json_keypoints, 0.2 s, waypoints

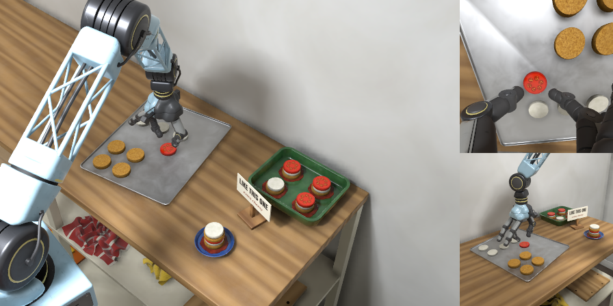R 691 374 924, 0 2 -100, -21 98 2, 43, tips 0 -34 176, 30 125 157, 0 32 178, -30 124 157. Base. Camera -40 -786 2195, 46 54 -70, 76 -64 1
{"arm": {"points": [691.5, 372.3, 1044.3, 697.9, 343.2, 923.8, 684.7, 405.1, 924.8], "thumb": [0.0, -34.4, 175.6], "index": [30.3, 124.8, 156.6], "middle": [0.0, 32.1, 178.1], "ring": [-30.3, 124.2, 156.8]}, "base": [0.0, 0.0, 0.000]}

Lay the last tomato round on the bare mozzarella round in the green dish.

{"arm": {"points": [690.2, 372.3, 1022.1, 696.4, 344.2, 901.6, 683.6, 404.2, 902.6], "thumb": [0.0, -33.4, 175.6], "index": [30.3, 124.4, 156.6], "middle": [0.0, 30.1, 178.1], "ring": [-30.3, 124.4, 156.6]}}
